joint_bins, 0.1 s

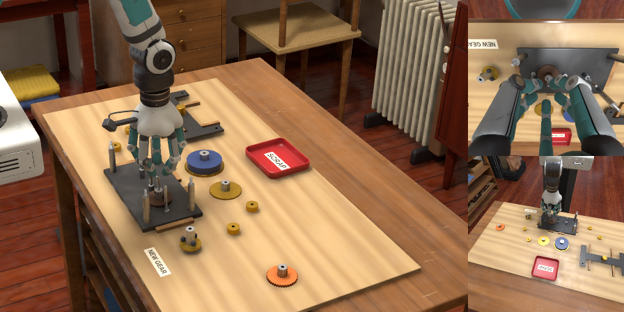R joints -5 26 134 -2 21 -29, 426 32 876, 0 -1 -100, 81 58 -1, 30, tips 0 -23 147, 22 -7 147, 14 19 146, -13 19 147, -22 -8 147. Torso joints 724. Base. Camera -70 -1248 1748, 39 75 -53, 89 -46 1

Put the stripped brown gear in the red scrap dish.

128 128 128 128 128 128 48 128 128 128 128 128 128 128 128 128 128 128 128 128 128 128 128 128 128 128
